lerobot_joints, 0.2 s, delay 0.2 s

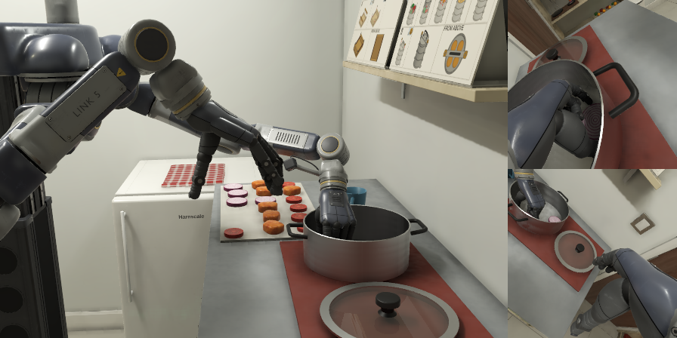R joints 94 76 -53 124 88 -92 14, 358 -333 271, 0 0 -100, 99 17 0, 96, tips 15 -12 123, 21 106 124, 4 106 125, -13 107 122, -28 104 102. L joints 7 64 -68 43 94 -73 -59, 546 -28 26, -17 0 -99, -5 100 0, 46, tips 15 -5 124, 15 -88 125, 6 -43 72, -10 -41 62, -22 -41 56. Torso joints 655. Base. Camera 358 -1072 490, 4 97 -25, 100 -5 -2
{"right_j1.pos": 94.0, "right_j2.pos": 76.4, "right_j3.pos": -53.4, "right_j4.pos": 123.7, "right_j5.pos": 88.0, "right_j6.pos": -92.0, "right_j7.pos": 14.4, "right_grip.pos": 100, "right_thumb_x.pos": 15.0, "right_thumb_y.pos": -12.0, "right_thumb_z.pos": 123.1, "right_index_x.pos": 21.1, "right_index_y.pos": 105.7, "right_index_z.pos": 124.2, "right_middle_x.pos": 4.0, "right_middle_y.pos": 106.3, "right_middle_z.pos": 125.3, "right_ring_x.pos": -12.5, "right_ring_y.pos": 106.7, "right_ring_z.pos": 121.6, "right_little_x.pos": -28.1, "right_little_y.pos": 104.4, "right_little_z.pos": 102.2, "left_j1.pos": 7.2, "left_j2.pos": 64.4, "left_j3.pos": -68.0, "left_j4.pos": 43.2, "left_j5.pos": 93.5, "left_j6.pos": -72.6, "left_j7.pos": -59.2, "left_grip.pos": 48, "left_thumb_x.pos": 15.0, "left_thumb_y.pos": -5.1, "left_thumb_z.pos": 124.3, "left_index_x.pos": 15.0, "left_index_y.pos": -88.4, "left_index_z.pos": 125.3, "left_middle_x.pos": 6.2, "left_middle_y.pos": -43.3, "left_middle_z.pos": 71.7, "left_ring_x.pos": -9.9, "left_ring_y.pos": -41.1, "left_ring_z.pos": 62.3, "left_little_x.pos": -21.8, "left_little_y.pos": -40.6, "left_little_z.pos": 56.3, "t1.pos": 654.9, "forward.pos": 0.0, "left.pos": 0.0, "turn_left.pos": 0.0}

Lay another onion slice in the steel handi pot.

{"right_j1.pos": 94.0, "right_j2.pos": 76.3, "right_j3.pos": -53.4, "right_j4.pos": 123.7, "right_j5.pos": 88.0, "right_j6.pos": -92.0, "right_j7.pos": 14.4, "right_grip.pos": 100, "right_thumb_x.pos": 14.9, "right_thumb_y.pos": -12.0, "right_thumb_z.pos": 123.1, "right_index_x.pos": 21.1, "right_index_y.pos": 105.6, "right_index_z.pos": 124.3, "right_middle_x.pos": 3.9, "right_middle_y.pos": 106.3, "right_middle_z.pos": 125.3, "right_ring_x.pos": -12.6, "right_ring_y.pos": 106.7, "right_ring_z.pos": 121.6, "right_little_x.pos": -28.2, "right_little_y.pos": 104.3, "right_little_z.pos": 102.2, "left_j1.pos": 7.5, "left_j2.pos": 65.0, "left_j3.pos": -67.8, "left_j4.pos": 44.1, "left_j5.pos": 93.4, "left_j6.pos": -73.2, "left_j7.pos": -58.2, "left_grip.pos": 48, "left_thumb_x.pos": 15.0, "left_thumb_y.pos": -5.0, "left_thumb_z.pos": 124.3, "left_index_x.pos": 15.0, "left_index_y.pos": -88.1, "left_index_z.pos": 125.3, "left_middle_x.pos": 6.2, "left_middle_y.pos": -43.3, "left_middle_z.pos": 74.1, "left_ring_x.pos": -9.9, "left_ring_y.pos": -41.1, "left_ring_z.pos": 64.7, "left_little_x.pos": -21.9, "left_little_y.pos": -39.6, "left_little_z.pos": 58.6, "t1.pos": 655.0, "forward.pos": 0.0, "left.pos": 0.0, "turn_left.pos": 0.0}
